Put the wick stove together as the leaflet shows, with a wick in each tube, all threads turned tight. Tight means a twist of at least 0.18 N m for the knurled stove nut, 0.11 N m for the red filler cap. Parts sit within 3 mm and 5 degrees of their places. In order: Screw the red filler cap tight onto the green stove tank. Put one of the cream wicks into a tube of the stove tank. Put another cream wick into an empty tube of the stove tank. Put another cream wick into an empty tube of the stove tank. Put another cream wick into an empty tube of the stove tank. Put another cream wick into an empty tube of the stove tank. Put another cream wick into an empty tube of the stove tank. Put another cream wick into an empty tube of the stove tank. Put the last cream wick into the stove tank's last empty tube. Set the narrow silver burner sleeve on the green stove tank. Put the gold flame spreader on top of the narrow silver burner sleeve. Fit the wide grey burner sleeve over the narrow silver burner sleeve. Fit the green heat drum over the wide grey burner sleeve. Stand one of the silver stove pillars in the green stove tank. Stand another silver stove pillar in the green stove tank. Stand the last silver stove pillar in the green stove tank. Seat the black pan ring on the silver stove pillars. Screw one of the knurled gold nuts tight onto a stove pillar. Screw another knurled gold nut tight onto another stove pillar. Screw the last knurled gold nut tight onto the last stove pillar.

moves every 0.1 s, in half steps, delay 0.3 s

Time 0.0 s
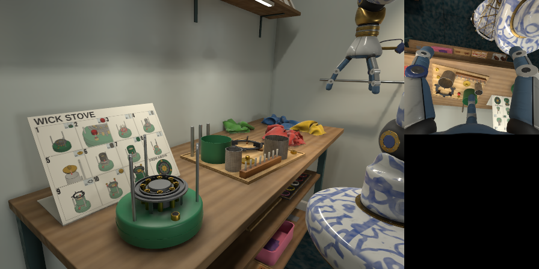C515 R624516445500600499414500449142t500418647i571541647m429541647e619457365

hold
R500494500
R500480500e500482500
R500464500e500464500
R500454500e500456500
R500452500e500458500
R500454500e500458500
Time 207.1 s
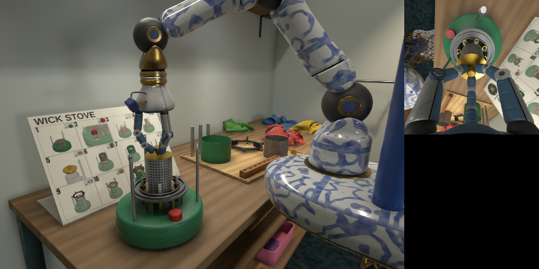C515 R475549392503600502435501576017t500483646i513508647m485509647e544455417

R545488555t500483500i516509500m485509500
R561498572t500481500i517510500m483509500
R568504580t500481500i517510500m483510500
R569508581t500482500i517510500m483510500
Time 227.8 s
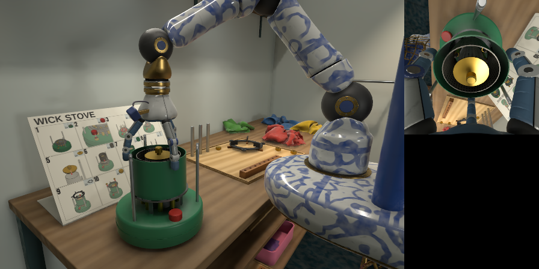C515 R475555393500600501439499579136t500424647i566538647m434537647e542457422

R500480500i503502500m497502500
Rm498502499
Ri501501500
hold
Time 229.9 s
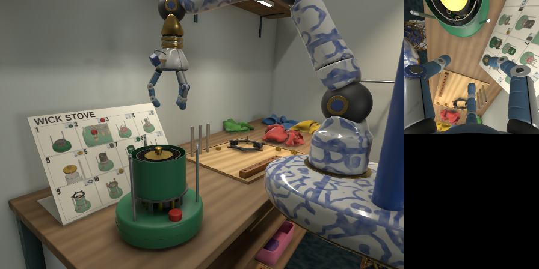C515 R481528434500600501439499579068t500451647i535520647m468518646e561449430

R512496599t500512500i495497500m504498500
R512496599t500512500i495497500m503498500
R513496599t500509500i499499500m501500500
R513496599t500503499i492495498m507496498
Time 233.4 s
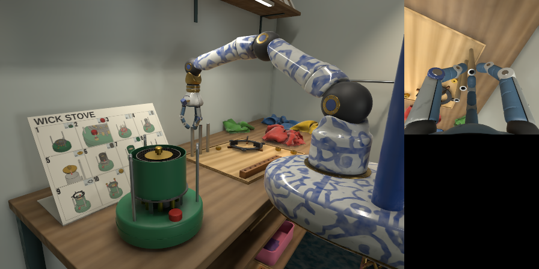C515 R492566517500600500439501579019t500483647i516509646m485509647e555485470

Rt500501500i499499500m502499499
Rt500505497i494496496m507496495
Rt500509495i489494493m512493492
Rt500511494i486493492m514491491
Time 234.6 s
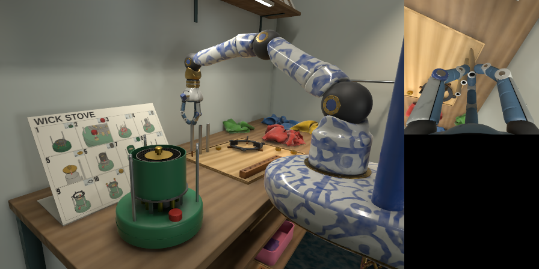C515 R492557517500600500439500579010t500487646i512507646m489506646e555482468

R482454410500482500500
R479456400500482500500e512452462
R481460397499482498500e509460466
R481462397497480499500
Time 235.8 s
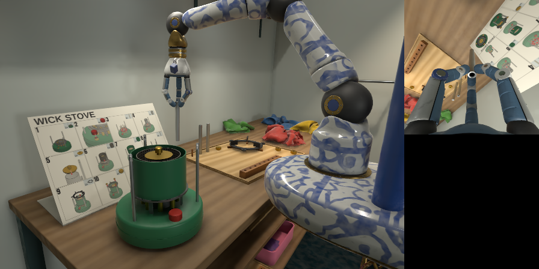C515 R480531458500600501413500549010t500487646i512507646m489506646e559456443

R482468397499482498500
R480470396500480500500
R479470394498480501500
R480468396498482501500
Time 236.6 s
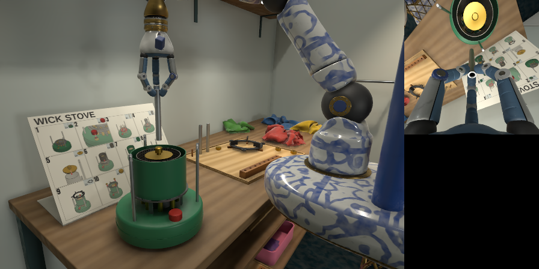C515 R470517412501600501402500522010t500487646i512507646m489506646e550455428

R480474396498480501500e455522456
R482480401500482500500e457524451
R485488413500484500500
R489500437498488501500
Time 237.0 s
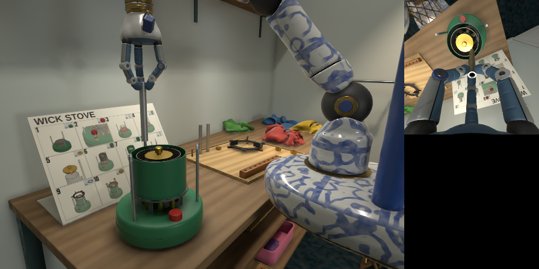C515 R466512389501600500400501507010t500487646i512507646m489506646e540458419

R493508464498494501500
R496506486
hold
R500498500
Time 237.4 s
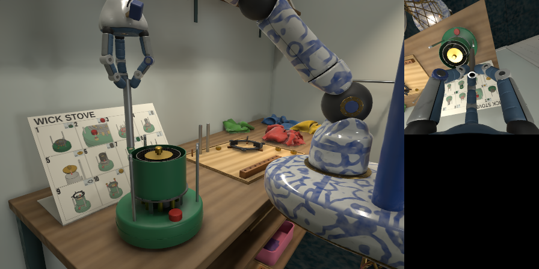C515 R463511375501600500400501499010t500487646i512507646m489506646e534463411

hold
R500498500501498502500
hold
R500500500500500500500
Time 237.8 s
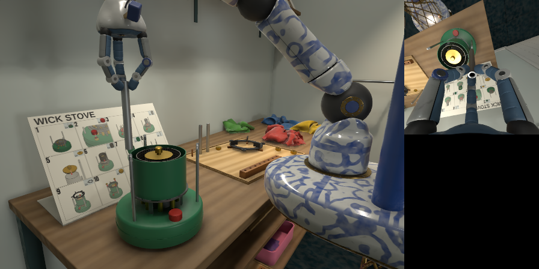C515 R463511374501600500400501499010t500487646i512507646m489506646e533463411

hold
R502500499
R505502496
R507504491503500501500
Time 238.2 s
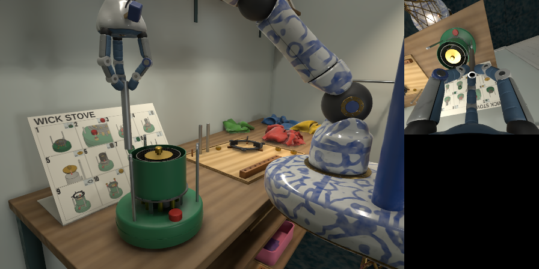C515 R462511374500600500400500498010t500487646i512507646m489506646e533463411

R506506489
R504506490
R504508494
R504512498
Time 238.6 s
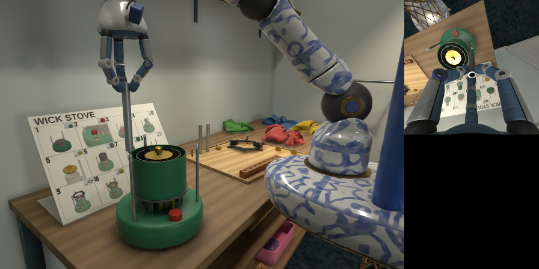C515 R463513372500600501400500498010t500487646i512507646m489506646e534462411

R500514500
R500514500
R500510500
hold
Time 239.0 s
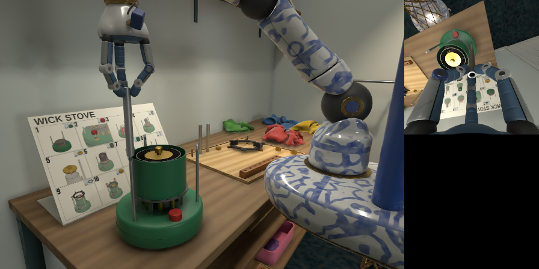C515 R464515372500600501400500498010t500487646i512507646m489506646e534462411

hold
hold
R501516502i488493493m514494492
R501536502
R500558500
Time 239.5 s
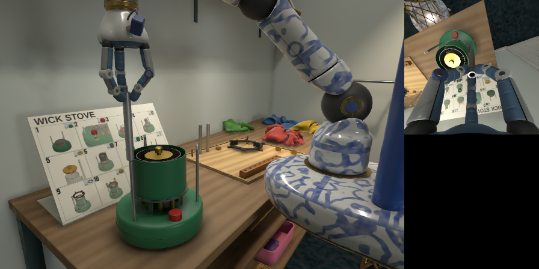C515 R464517372500600501400500498010t500487646i512507646m489506646e534462411

R500572500
R500580500e487516516
R500582500e485518515
R500580500e485518511
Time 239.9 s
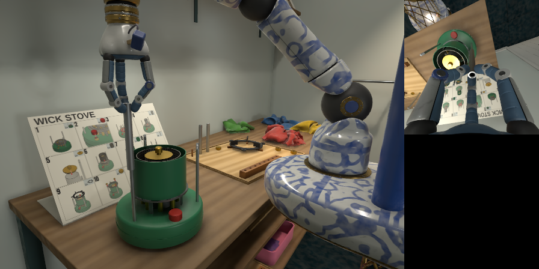C515 R464526372500600502400500498010t500488646i512507646m489507646e533463413

R502574499e484516509
R500558500e487514505
R500540500e491510504
R500528500e494508502
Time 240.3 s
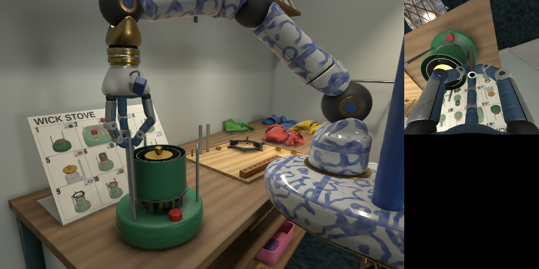C515 R464544372500600502400500498010t500488646i512507646m489507646e530467416

R500520500e496506502
R500510500e498504501
Re498500501
hold
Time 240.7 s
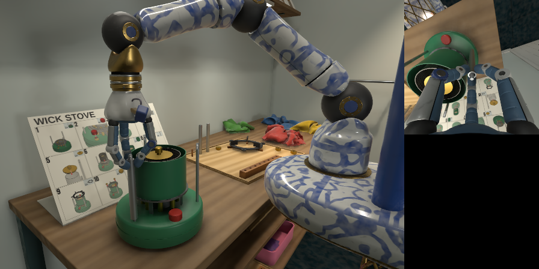C515 R464553372500600501400500498010t500487646i512507646m489507646e528469416

hold
Rt500507496i491496495m510494494
R500500500t500502499i497498499m504498499
R500498500t500499500i501500500m499500500
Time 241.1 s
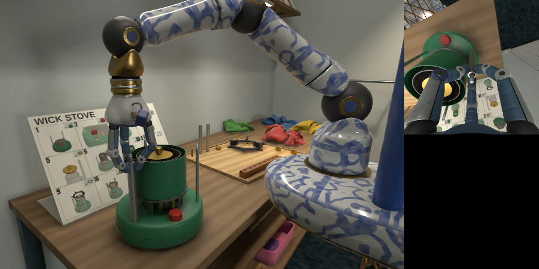C515 R464553372500600501400500498011t500487646i512507646m489507646e528469416

R500494500t500499500i501501500m499501500
R500480500t500498500i501501500m499501500
R500464500t500498500i502501500m498501500
R500452500t500494500i505503500m494503500
R502448504t500493500i506503500m493504499
R507460521i504503500
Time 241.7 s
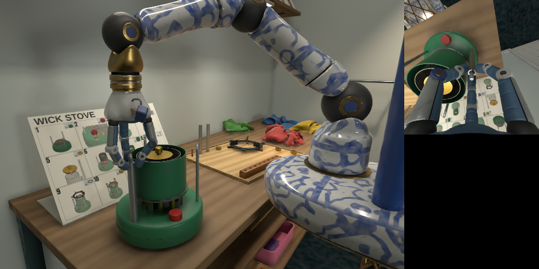C515 R464549372500600501400500498015t500485646i514508646m487508647e529468416

R510472544t500497500m497502500
R517484571
R521492591e538480549
R523500601e542482554
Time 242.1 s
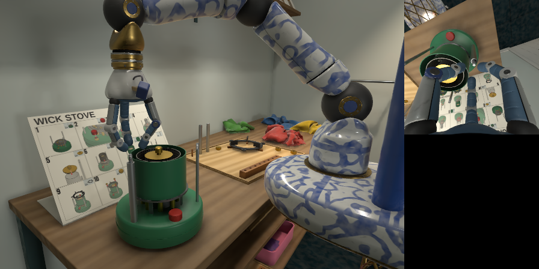C515 R465541376500600501400500498029t500478646i519511646m481511646e533464418

R523504605e543482549
R523506605502498499500e543484545
R525508605e541490541
R525508605e541492539
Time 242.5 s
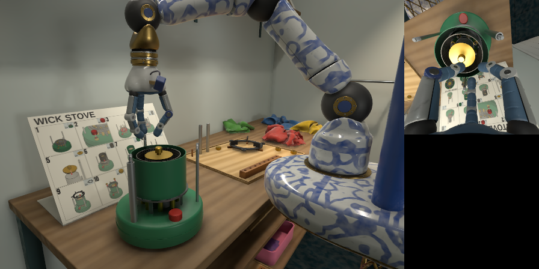C515 R470540397499600501400500498029t500477646i519511646m480512647e543459429

R525510606e538494538
R524510607e535498537
R523510605e533502536
R525512605
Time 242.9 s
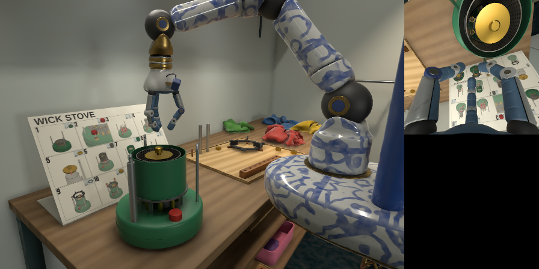C515 R476542420500600501400500497029t500477646i519511646m480512647e552457438

R525514605
R525514605500498500500
R523512605
R523512605
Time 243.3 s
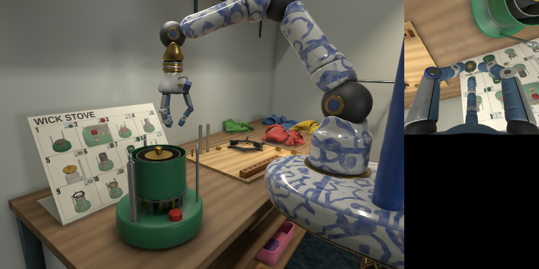C515 R481545443500600501400500497029t500477646i519511646m480512647e559458446

R525514605e521522539
R524514603e520524542
R525514605e516526539
R525516605e513528536
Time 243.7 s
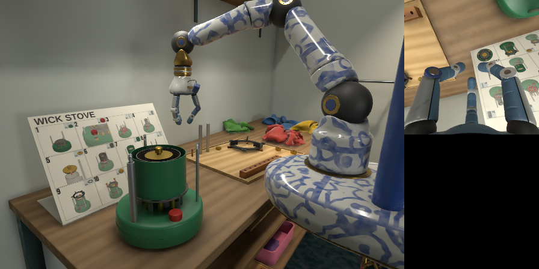C515 R486548466500600500400500496029t500477646i519511646m480512647e563462454

R525516605e511532537
R525516605e508536535
R525518605503498501500
R524518603
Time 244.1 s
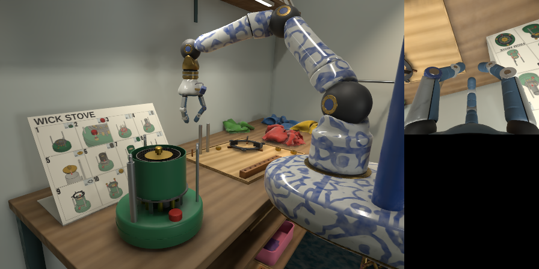C515 R492551489500600500400500496029t500477646i519511646m480512647e566468463

R523518601
R523522595
R518524584
R512522560
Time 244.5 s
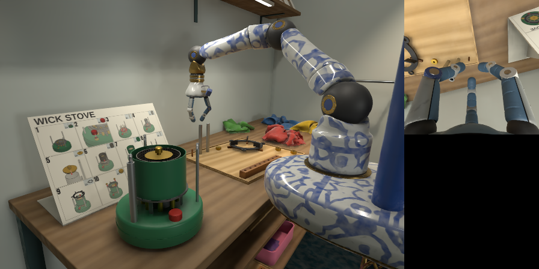C515 R498555511500600500400500495029t500477646i519511646m480512647e566478470

R507518536
R503510516
hold
R500500500
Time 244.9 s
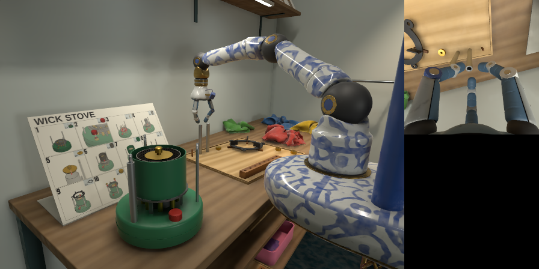C515 R501560525500600500400500495029t500477646i519511646m480512647e564487475

hold
hold
hold
R499514498t500504500i497498500m504497500
R499528498498498501500
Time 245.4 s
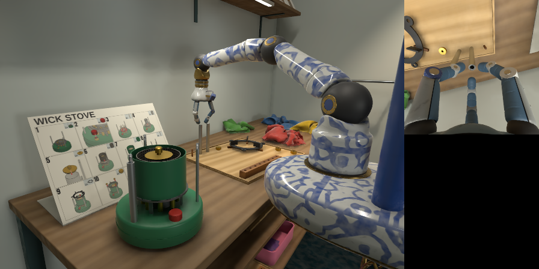C515 R501560526500600501400500495029t500477646i519511646m480512647e564487475

R500530500t500505500m504497500
R500524500t500505500i497498500m505497500
R500512500t500504500i497498500
Rt500504500i497498500m505498500
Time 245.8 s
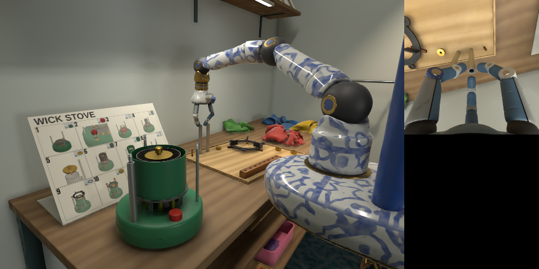C515 R501565525500600500400500494022t500481646i517510646m484509647e563489476

Rt500505500i497498500m505497500
Ri497498500
Rt500501500i499500500m502499499
Rt500504498i494496497m507496496
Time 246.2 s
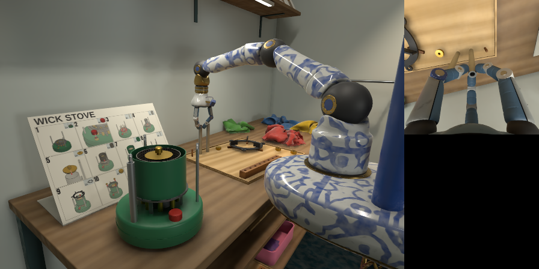C515 R501567526500600500400500494013t500486647i514508646m488507647e563489476

Rt500508495i489493493m512493492
R500498500t500510494i486492492m514492491
R500482500m513493492
R499464498e504492498
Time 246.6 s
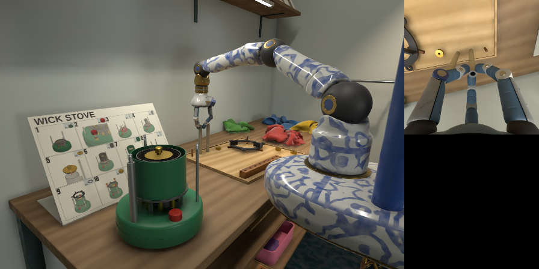C515 R501567526500600500400500494011t500488646i514507646m490506647e563489476

R501450497
R501442497m513494493
R494442481
R484446457
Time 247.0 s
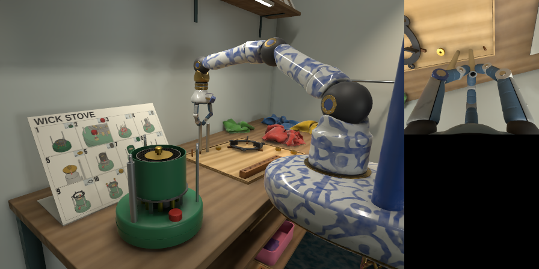C515 R501560525500600500400500494010t500488646i513507646m490505646e564487475

R476448434
R471448417
R467450407
R466452404
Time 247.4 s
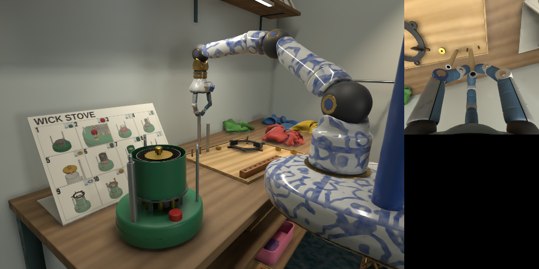C515 R498548517500600500400500494010t500488646i513507646m490505646e564479471

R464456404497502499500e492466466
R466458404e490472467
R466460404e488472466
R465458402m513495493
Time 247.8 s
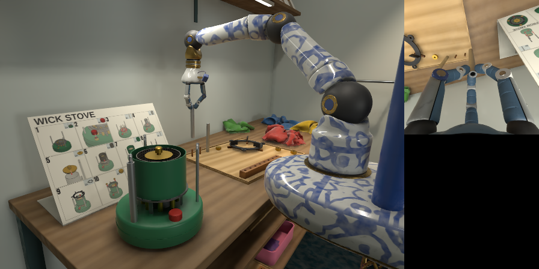C515 R490538497500600501400500495010t500488646i513507646m490505646e564469462

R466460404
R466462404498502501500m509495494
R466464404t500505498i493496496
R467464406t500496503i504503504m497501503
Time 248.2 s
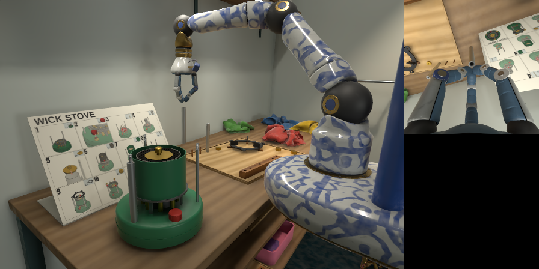C515 R482529476500600500400500495000t500492643i507504643m495504644e561463454

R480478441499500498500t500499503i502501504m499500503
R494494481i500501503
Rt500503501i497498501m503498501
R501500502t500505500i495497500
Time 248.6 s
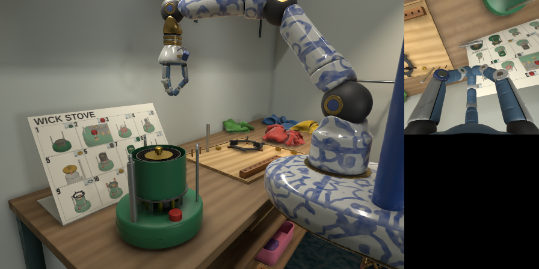C515 R476522458500600501400500496003t500490646i510505646m493504646e557459446

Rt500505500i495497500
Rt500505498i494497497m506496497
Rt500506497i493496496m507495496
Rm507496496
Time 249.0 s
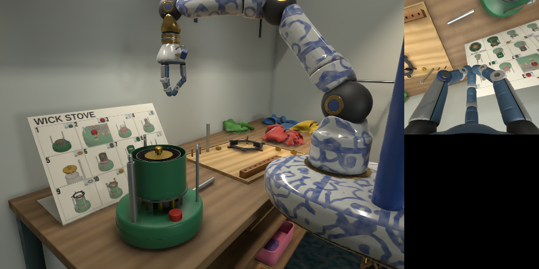C515 R476522458500600500400500496000t500492648i508504648m494504648e556460446

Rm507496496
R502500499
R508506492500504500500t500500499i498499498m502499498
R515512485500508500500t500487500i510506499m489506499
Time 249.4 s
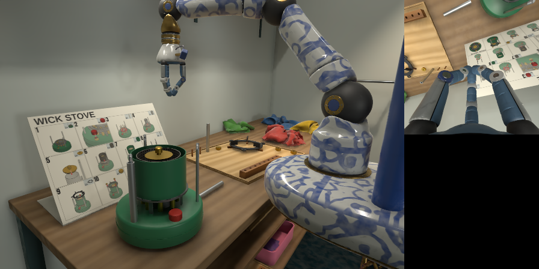C515 R476522458500600500400500496000t500493647i507504648m494504648e556460446

R525530476500512500500t500481499i520511499m479511499
R534552468500518500500t500477500i521512500m479512500
R539568464500522500500i515509500
R542576461500524500500
